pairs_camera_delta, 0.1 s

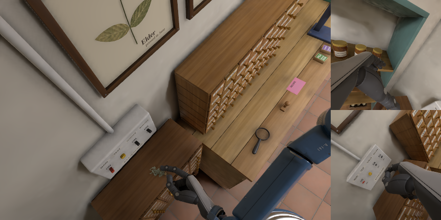R -8 314 761, -91 22 35, 8 -73 67, 0, tips 47 111 134, 41 156 172, 8 57 91, -14 53 83, -32 53 77. L 22 436 361, -57 -11 82, 58 -76 30, 136, tips 21 15 175, 30 -148 177, 6 -149 178, -18 -150 173, -40 -147 146. Camera 1255, -13 -45 -89

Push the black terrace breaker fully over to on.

R: position x=+6 y=+6 z=-1 rotation rx=-0.3 ry=+0.5 rz=-0.2 thumb thumb_x=+0 thumb_y=+1 thumb_z=+0 index index_x=+0 index_y=+0 index_z=+0 middle middle_x=+0 middle_y=+0 middle_z=+0 ring ring_x=+0 ring_y=+0 ring_z=+0 little little_x=+0 little_y=+0 little_z=+0 | L: position x=+0 y=-1 z=-1 rotation rx=+0.0 ry=-0.1 rz=+0.0
